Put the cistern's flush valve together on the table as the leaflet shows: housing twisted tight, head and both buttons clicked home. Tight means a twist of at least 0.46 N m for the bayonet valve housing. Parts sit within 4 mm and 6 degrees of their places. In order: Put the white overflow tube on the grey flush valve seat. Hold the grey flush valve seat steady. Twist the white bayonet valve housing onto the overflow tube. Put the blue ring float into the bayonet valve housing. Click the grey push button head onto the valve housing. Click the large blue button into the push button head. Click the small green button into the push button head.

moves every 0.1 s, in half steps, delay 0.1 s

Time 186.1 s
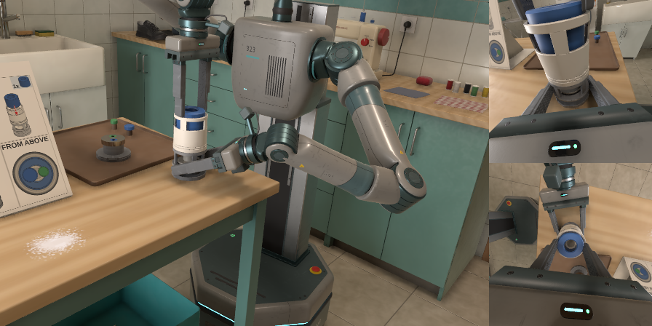C523 R473580507500600500438500421064e422507576 L469614509415541534538500593083e604615502

hold
R500504503500500500514
hold
hold
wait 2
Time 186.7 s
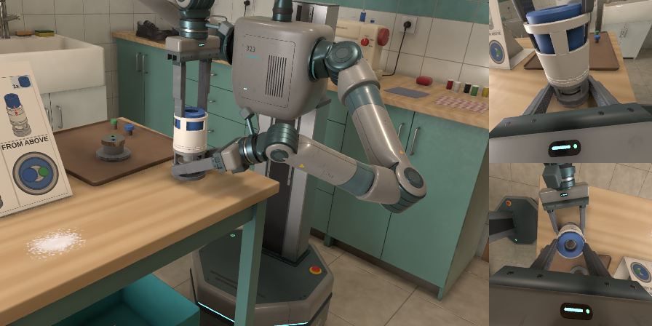C523 R473580507500600500438500421077e423507576 L469614509415541534538500593083e604615502

hold
R498500503
R494478505
R484458508
R450458518
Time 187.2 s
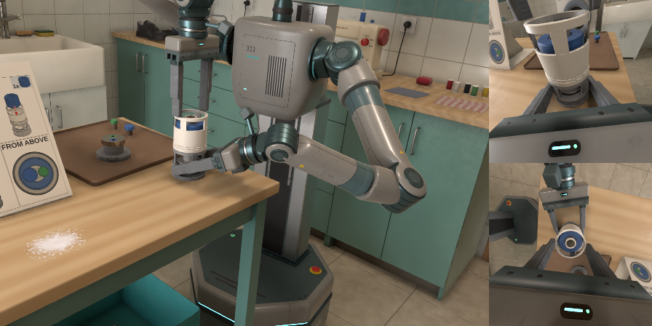C523 R472578507500600500438500421078e422506577 L469614509415541534538500593083e604615502

R412480533
R384508542
R371526546e416522563
R371534546
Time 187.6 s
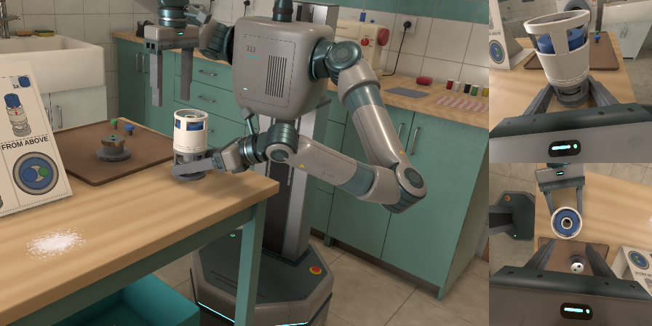C523 R455577513500600500438500421078e410507586 L469614509415541534538500593083e604615502

R374538545
R374540545
R377548545
R392566538e441546551
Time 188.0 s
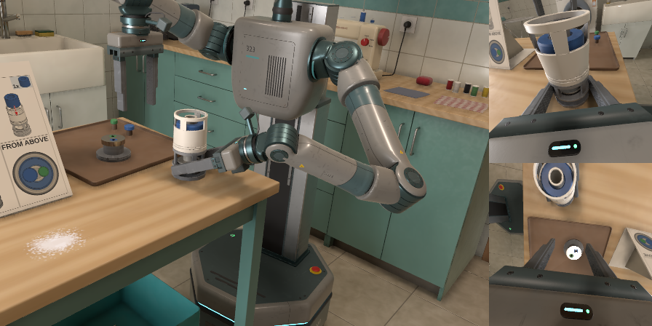C523 R431585521501600500438500421078e397513598 L469614509415541534538500593083e604615502

R414584532
R446586520
R472572512
R491544506
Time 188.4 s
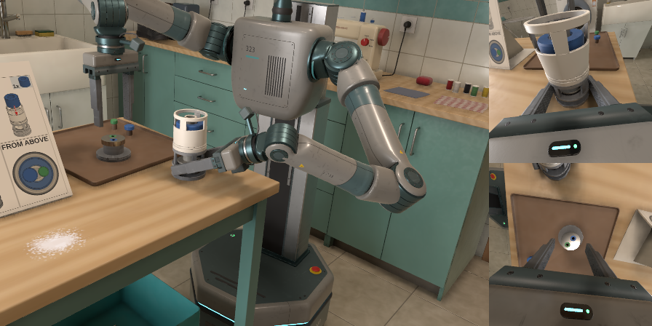C523 R421599524500600500438500421078e390521603 L469614509415541534538500593083e604615502

R498520503
hold
hold
hold
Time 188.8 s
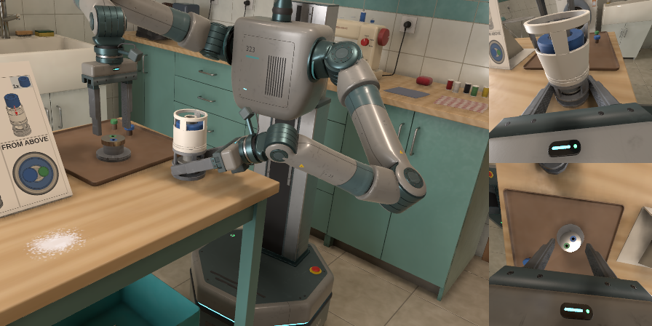C523 R421601525500600500438500421078e389522603 L469614509415541534538500593083e604615502

R502514501
R503532502
R503554502
R503562502
R500558503
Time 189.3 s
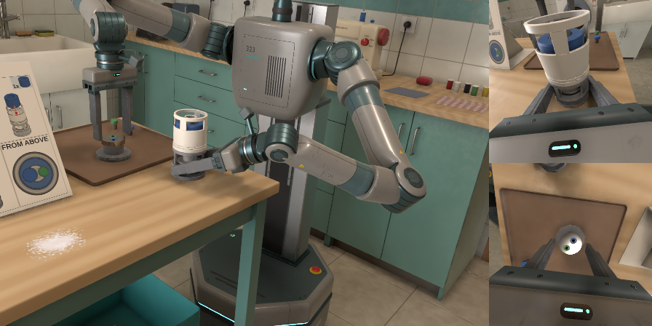C523 R422609525500600500438500421078e388526602 L469614509415541534538500593083e604615502

R500546503e499522487
R500528503
hold
hold
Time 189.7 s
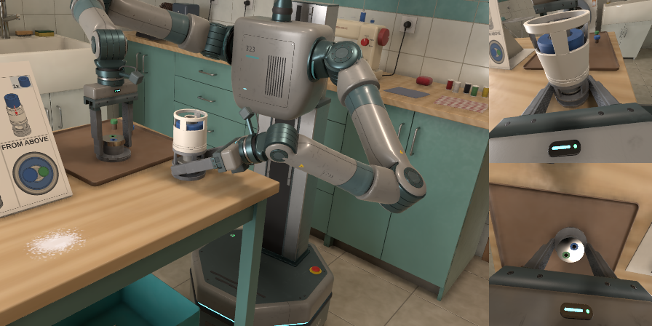C523 R422615525500600500438500421078e388529601 L469614509415541534538500593083e604615502

R500498503499500502460
R502498501499500502460
R502498501500500500460
R502498501500500500490
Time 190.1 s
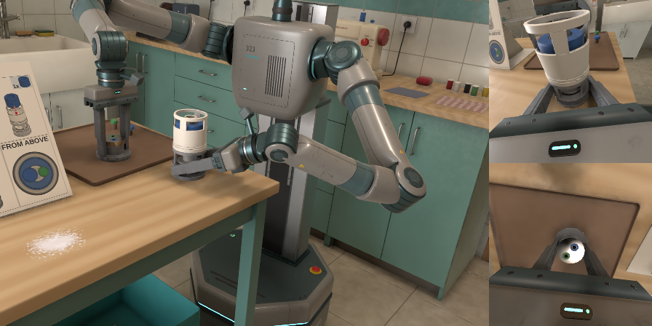C523 R422615525499600500438500421059e388529601 L469614509415541534538500593083e604615502

R499498502500500500490
R500498503500500500490
hold
R500498503
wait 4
R500474503
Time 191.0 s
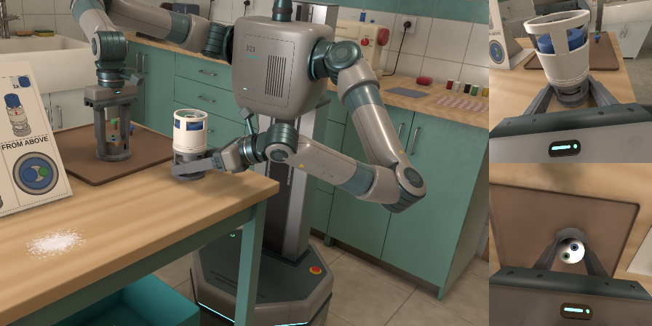C523 R422615525500600500438500421059e388529601 L469614509415541534538500593083e604615502

R502446501
R502408501
R503386502
R514372498e524438505
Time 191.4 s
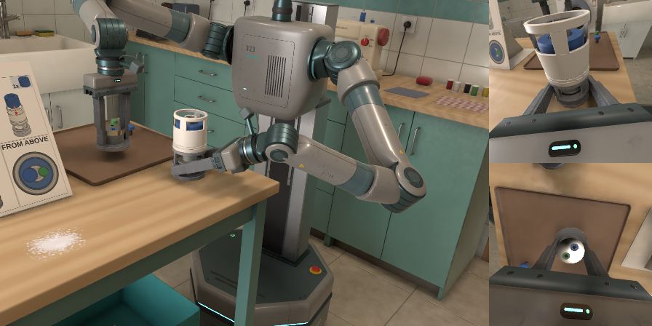C523 R422603525500600500438500421059e389523603 L469614509415541534538500593083e604615502

R529372494500502500500e533434494
R553384484500514500500
R575400477500528500500
R594424471500538500500
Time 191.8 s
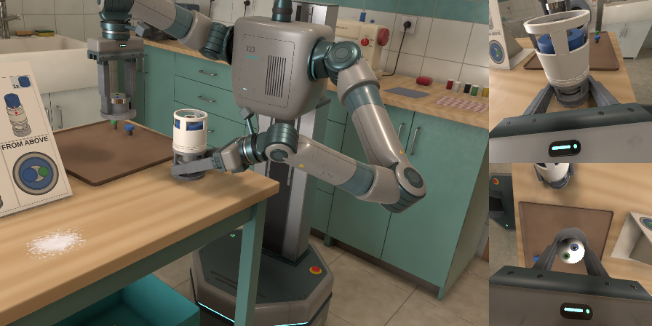C523 R431581521500600500431500428059e396512601 L469614509415541534538500593083e604615502

R605440467500544500500
R610454466500546500500
R614458464500546500500e581456442
R616460465498546499500e587458444
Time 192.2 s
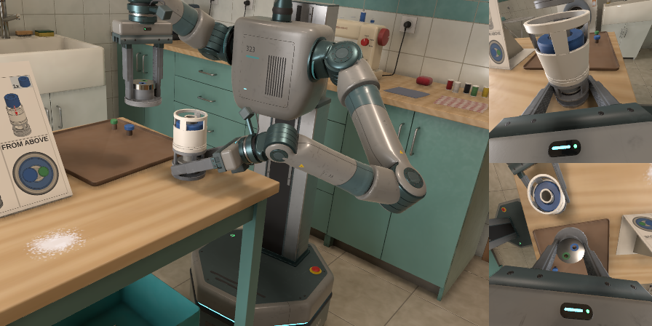C523 R450573515500600500414500450059e408503591 L469614509415541534538500593083e604615502

R616462465498546499500e590460446
R613472465498546499500
R605484467498542499500
R576508476498528499500
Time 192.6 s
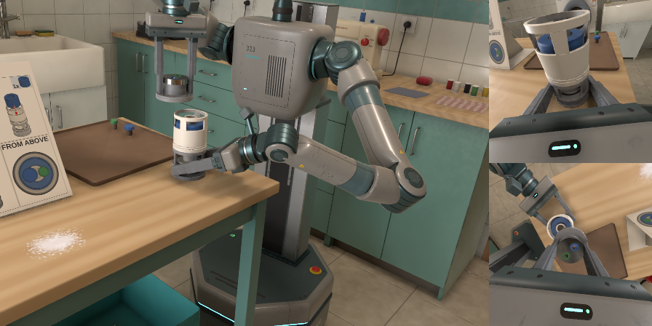C523 R467569509500600500404500472059e424497582 L469614509415541534538500593083e604615502

R545526488
R518528498
hold
R500504503500500500500
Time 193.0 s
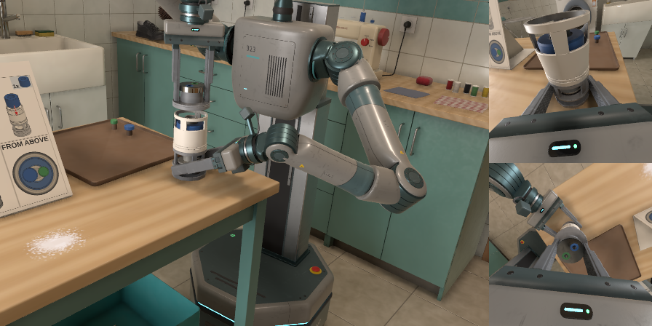C523 R473573507500600500403500477059e427498579 L469614509415541534538500593083e604615502

hold
hold
hold
hold
hold
